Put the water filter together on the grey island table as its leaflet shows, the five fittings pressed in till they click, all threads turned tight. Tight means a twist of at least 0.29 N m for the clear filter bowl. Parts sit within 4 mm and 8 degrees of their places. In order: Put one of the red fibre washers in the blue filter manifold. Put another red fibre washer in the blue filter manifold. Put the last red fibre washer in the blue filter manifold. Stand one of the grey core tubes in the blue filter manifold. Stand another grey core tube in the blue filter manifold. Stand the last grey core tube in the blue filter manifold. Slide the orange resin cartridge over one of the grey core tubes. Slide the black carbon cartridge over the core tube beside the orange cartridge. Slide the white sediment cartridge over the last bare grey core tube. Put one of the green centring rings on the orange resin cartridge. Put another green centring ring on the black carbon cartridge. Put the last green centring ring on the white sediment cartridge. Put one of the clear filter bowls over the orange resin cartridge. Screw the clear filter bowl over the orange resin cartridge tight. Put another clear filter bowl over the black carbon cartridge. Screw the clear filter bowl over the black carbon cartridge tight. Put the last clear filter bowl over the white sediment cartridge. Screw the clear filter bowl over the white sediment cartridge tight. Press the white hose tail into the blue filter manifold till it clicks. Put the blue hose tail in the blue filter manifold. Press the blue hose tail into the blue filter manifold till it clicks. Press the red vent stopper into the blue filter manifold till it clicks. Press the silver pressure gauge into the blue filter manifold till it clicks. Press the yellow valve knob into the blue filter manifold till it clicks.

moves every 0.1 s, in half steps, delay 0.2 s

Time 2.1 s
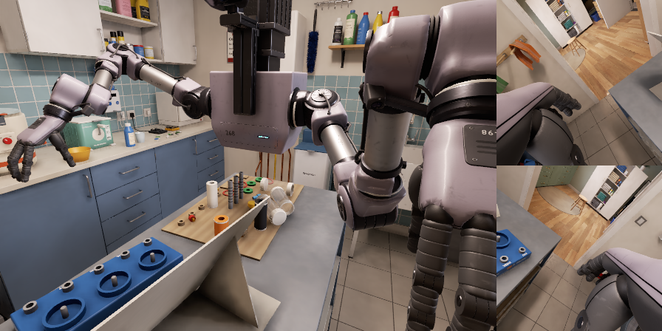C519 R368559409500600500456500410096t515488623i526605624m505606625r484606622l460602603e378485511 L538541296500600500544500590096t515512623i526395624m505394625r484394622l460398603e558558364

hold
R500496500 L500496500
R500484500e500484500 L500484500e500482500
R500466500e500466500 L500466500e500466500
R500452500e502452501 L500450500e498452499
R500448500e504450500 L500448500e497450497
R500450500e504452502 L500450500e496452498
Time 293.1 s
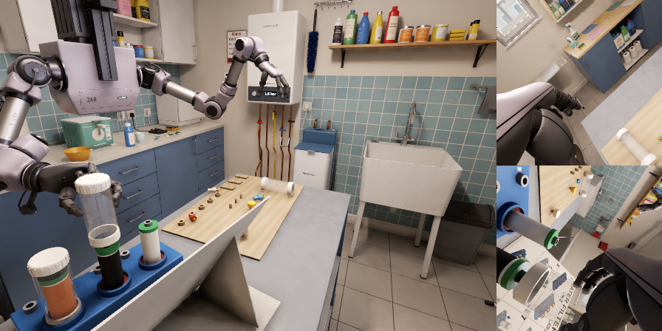C519 R423564369573522436566500575051t515512624i523578625m505578625r488543556l472541551e309570427 L524518530500600500418500557096t515512623i526395624m505394625r484394622l460398603e460535559

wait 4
R501498503
hold
R500500500
hold
hold
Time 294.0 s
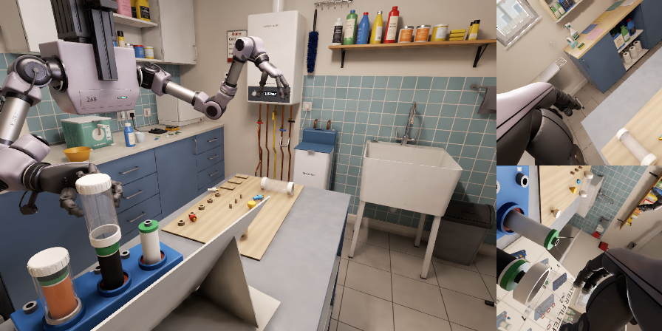C519 R423564369573522436566500575051t515512624i523578625m505578625r488543556l472541551e309570427 L524518530500600500418500557096t515512623i526395624m505394625r484394622l460398603e460535559

R500502500498500499500
R500504500
R500508500496500500500
R501508498
R501508498496500500500t502533493i499484498
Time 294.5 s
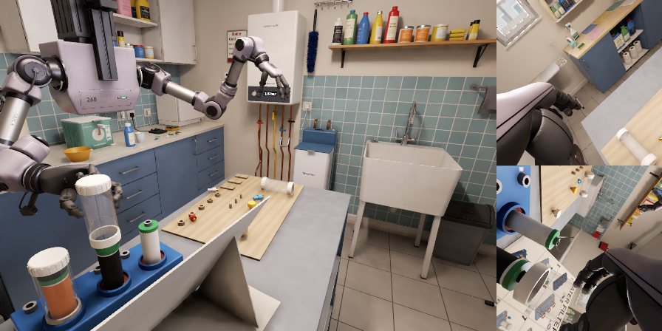C519 R423564369573522435566501575051t515512624i523578625m505578625r488543556l472541551e309570428 L524518530500600500418500557096t515512623i526395624m505394625r484394622l460398603e460535559

hold
R500502500
hold
hold
R500502500
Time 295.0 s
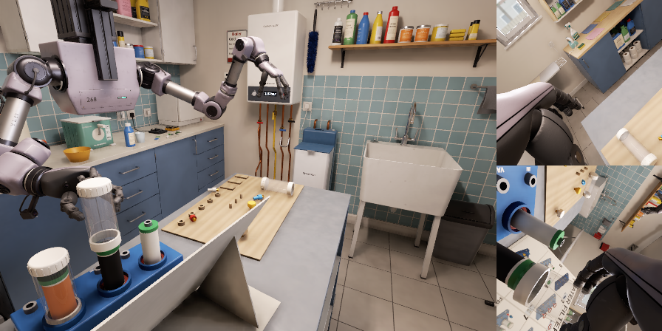C519 R423566369573520435566503575051t515512624i523578626m505578625r488543556l472541551e309571428 L524518530500600500418500557096t515512623i526395624m505394625r484394622l460398603e460535559

R501502503
R500504504
R498504504
R499504502
R499504502
R500506500
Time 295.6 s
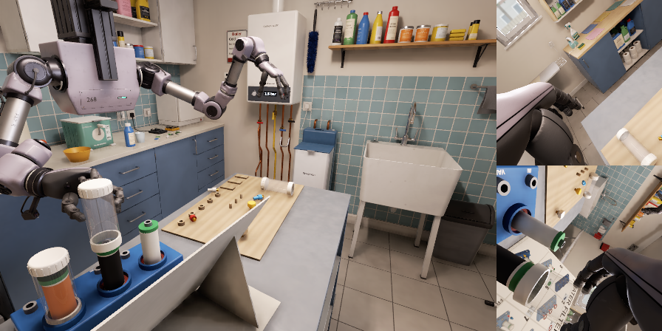C519 R423567369573520435566503575051t515512624i523578626m505578625r488543556l472541551e309571429 L524518530500600500418500557096t515512623i526395624m505394625r484394622l460398603e460535559

R500508500
R500510500
R500510500
R500508500
R500504500
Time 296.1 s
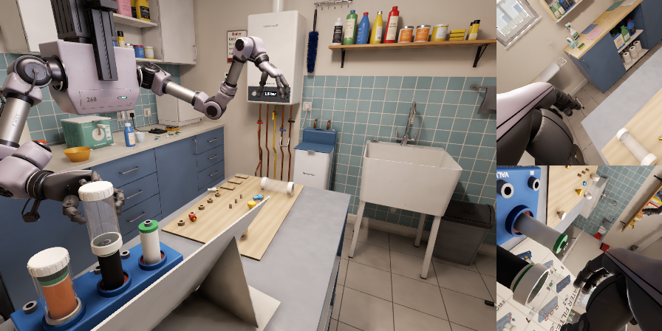C519 R423568369573520435566503575051t515512624i523578626m505578625r488543556l472541551e309572430 L524518530500600500418500557096t515512623i526395624m505394625r484394622l460398603e460535559

hold
hold
hold
R501506498
R501516498
R500530500
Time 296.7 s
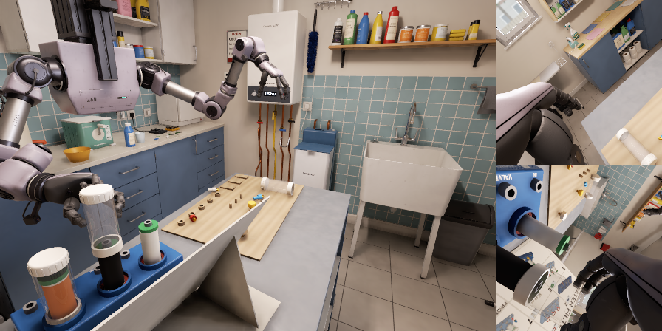C519 R423570369573520435566503575051t515512624i523578626m505578625r488543556l472541551e309572430 L524518530500600500418500557096t515512623i526395624m505394625r484394622l460398603e460535559

R498542499502500501500
R499550497t501533492i499484497
R502552496502500501500
R501552498
R501548498502500501500
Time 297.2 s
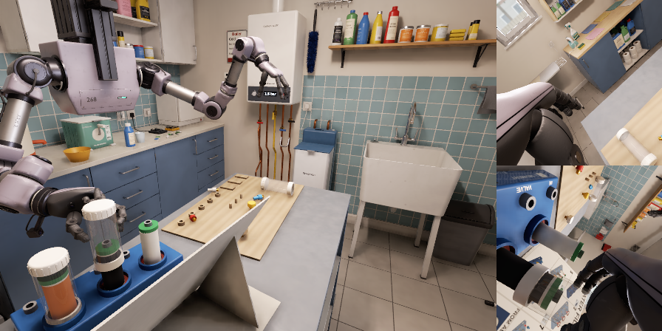C519 R423580369573520435566502575051t514512624i523578626m505578625r488543556l472541551e309573432 L524518530500600500418500557096t515512623i526395624m505394625r484394622l460398603e460535559

R501536498
R501522498
R500510500
Rt504533492i499484497
hold
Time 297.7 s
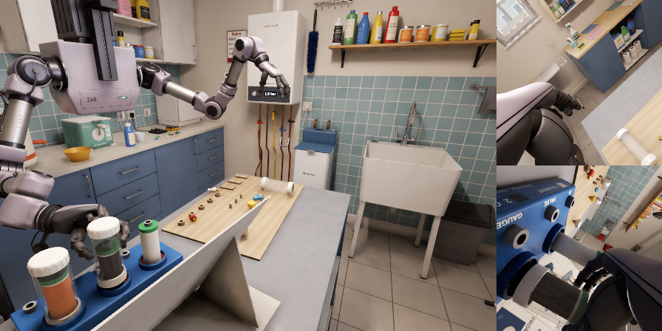C519 R423589368573521435566502575051t513512624i523578626m505578625r488543556l472541551e311574434 L524518530500600500418500557096t515512623i526395624m505394625r484394622l460398603e460535559

hold
R500500500502500501500
R500502500504500500500
R500504500505500498500
R500506500
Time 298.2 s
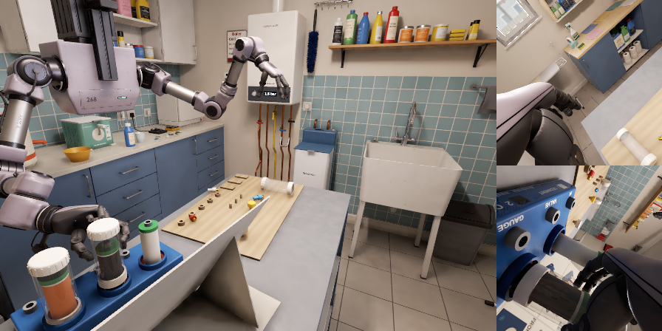C519 R423590369573522435566501575051t514512624i523578626m505578625r488543556l472541551e311574434 L524518530500600500418500557096t515512623i526395624m505394625r484394622l460398603e460535559

R500508500
R500510500
R500508500
R501506498
R500500500
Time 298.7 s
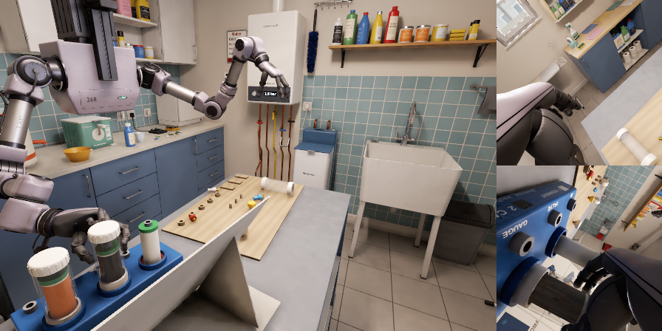C519 R423591369573523436566499575051t514512624i523578626m505578625r488543556l472541551e311574434 L524518530500600500418500557096t515512623i526395624m505394625r484394622l460398603e460535559

R500498500
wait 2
Rt505533493i499484497
hold
R501500498t504525496i499488498m500487496
Rt501509499i500496499m500495499
Rt499500500i500501500m500501500
Rt500499500
Ri500501500
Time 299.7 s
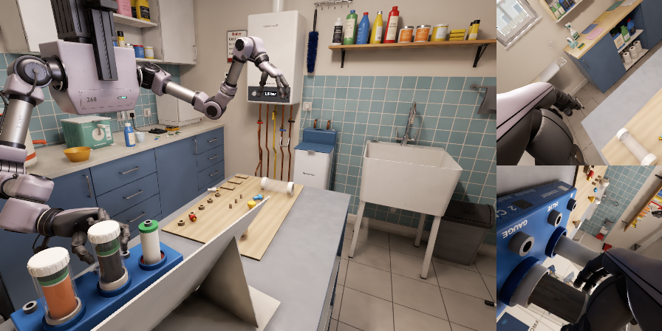C519 R423591369573523436566500575052t514512624i523578625m505578625r488543556l472541551e311575434 L524518530500600500418500557096t515512623i526395624m505394625r484394622l460398603e460535559

Rt500499500m500501500
Rt500498500i500503500m500503500
Rt500495500i501506500m500507500r500499503l500499502
Rt501496500i501507500m500507500r500499505l500499504
Rt501498500i500504500m500504500r500499505l500499504
Rt501501500i500501500r500499505l500499505
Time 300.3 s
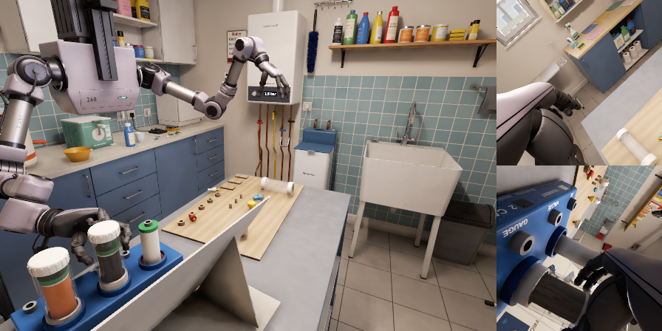C519 R423591369573523436566499575063t514507624i524584625m505585625r488542558l472540552e311574434 L524518530500600500418500557096t515512623i526395624m505394625r484394622l460398603e460535559

Rm500499500r500499505l500499504
R500498500r500499504l500499504
R500488500l500499503
R500472500
R500446500r500499501
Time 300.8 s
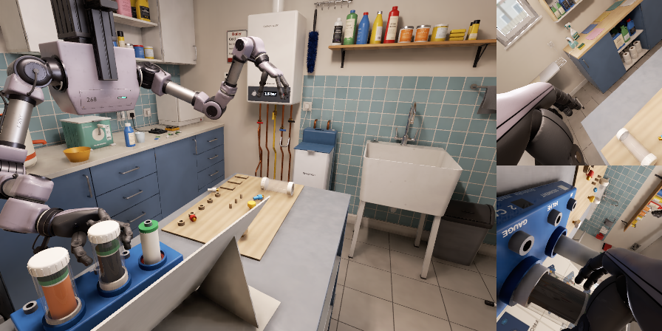C519 R423591369573523436566499575065t515507624i524587625m505586625r489541565l473538558e311574434 L524518530500600500418500557096t515512623i526395624m505394625r484394622l460398603e460535559

R500422500
R501404498
R501400498503500503500t500501500i500499500
R502416501507504508500
R504440502512508512500
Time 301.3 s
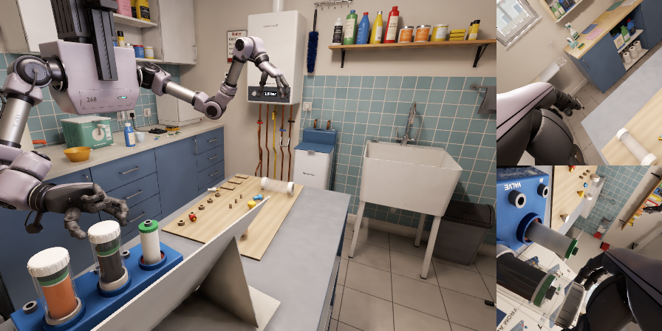C519 R423573369573523436566499575065t515507624i524587625m505586625r489540566l473538560e309572431 L524518530500600500418500557096t515512623i526395624m505394625r484394622l460398603e460535559

R504466502518510517500
R505482498522512524500
R503492497524514524500
R505494498527514523500
R503496499527514523500
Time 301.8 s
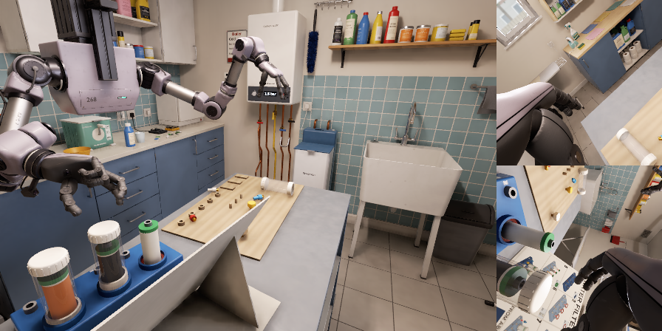C519 R423562368563544436572499569064t515508624i524586625m505586625r489540566l473538560e317570427 L524518530500600500418500557096t515512623i526395624m505394625r484394622l460398603e460535559

R505494498528514524500
R505496498527514523500
R505494498527514522500
R505496498530514521500
R504496495530514521500
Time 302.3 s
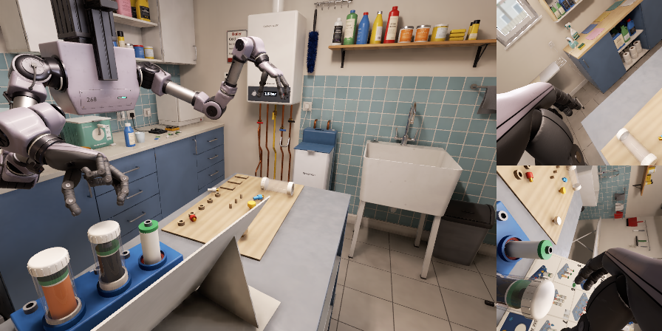C519 R424562368543570443580499559064t515508624i524586625m505586625r489540566l473538560e332568425 L524518530500600500418500557096t515512623i526395624m505394625r484394622l460398603e460535559

R504496495528512520500
R506496496530512521500
R504496495531514519500
R504496495530514516500
R503498497530514516500
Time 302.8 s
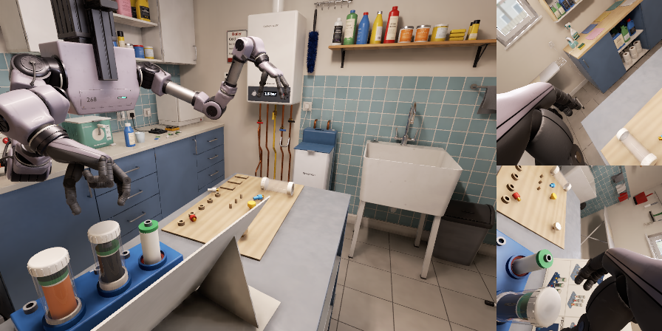C519 R424562368522590461587500549064t515508624i524586625m505586625r489540566l473538560e345560421 L524518530500600500418500557096t515512623i526395624m505394625r484394622l460398603e460535559

R504500495532514517500
R504506495533512515500
R503510495532512513500
R502518496526512510500
R502520496518510508500
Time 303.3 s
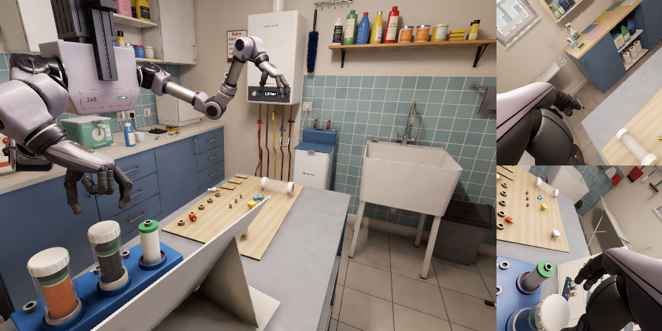C519 R425563368506599488592500538064t515508624i524586625m505586625r489540566l473538560e354551417 L524518530500600500418500557096t515512623i526395624m505394625r484394622l460398603e460535559

R501516498511504505500
R501510498
R501506498502502501500
hold
R500500500
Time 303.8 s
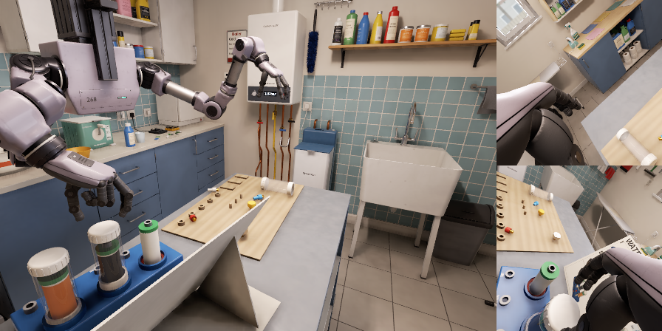C519 R425566368500600500594500533064t515508624i524586625m505586625r489540566l473538560e356547415 L524518530500600500418500557096t515512623i526395624m505394625r484394622l460398603e460535559

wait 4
R498500499
hold
hold
hold
R500502500500496500500
R500504500501490498500
